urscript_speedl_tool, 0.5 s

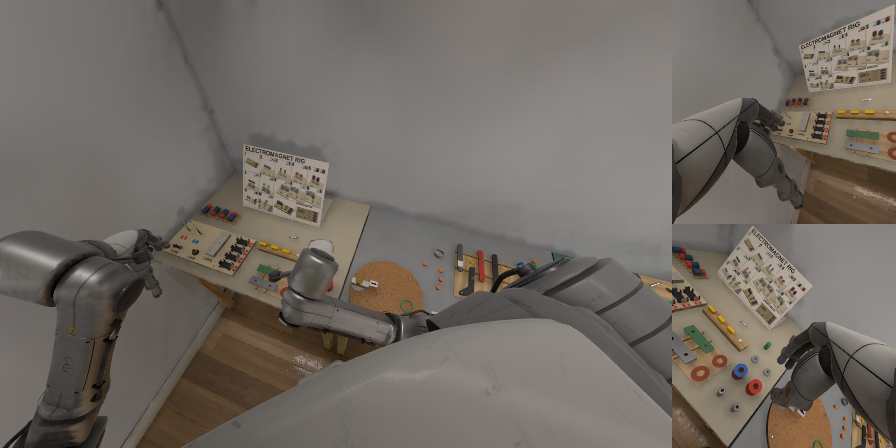R -51 592 298, 0 100 0, 5 0 100, 39, tips 14 23 134, 25 78 135, 7 79 136, -11 44 71. L -395 459 235, 0 100 0, 41 0 -91, 104, tips 9 10 133, 25 -112 135, 6 -113 135, -11 -113 131. Base. Head -24 52. Camera 850, 0 79 61, 100 0 0

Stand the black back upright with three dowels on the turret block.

speedl(in_tool([-0.037, 0.005, 0.025, 0.03, -0.12, -0.33]), a=5) # right
rq_move(174) # right
set_thumb([0.000, 0.008, -0.001]) # right
set_index([0.000, -0.002, 0.000]) # right
set_middle([-0.001, -0.006, -0.001]) # right
set_ring([0.000, 0.000, 0.000]) # right
speedl(in_tool([0.000, 0.001, -0.001, 0.00, 0.00, 0.00]), a=5) # left
rq_move(0) # left
set_thumb([0.000, 0.000, 0.000]) # left
set_index([0.000, 0.000, 0.000]) # left
set_middle([0.000, 0.000, 0.000]) # left
set_ring([0.000, 0.000, 0.000]) # left
set_base([0.000, 0.001, -0.002])
set_head([0.00, 0.00])
